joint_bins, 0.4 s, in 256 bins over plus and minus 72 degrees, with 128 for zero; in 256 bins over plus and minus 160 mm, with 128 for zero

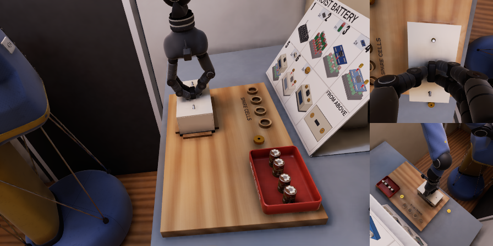R joints -18 128 10 126 -59 22 -9, 564 -487 122, 0 0 -100, -87 49 0, 10, tips 0 -17 176, 15 16 178, -15 16 178. Torso joints 539. Base. Camera 287 -1038 515, 30 71 -64, 86 -50 -15

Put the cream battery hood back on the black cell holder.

128 128 128 128 128 128 128 31 128 115 132 128 139 131 128 139 131 128 128 128 128
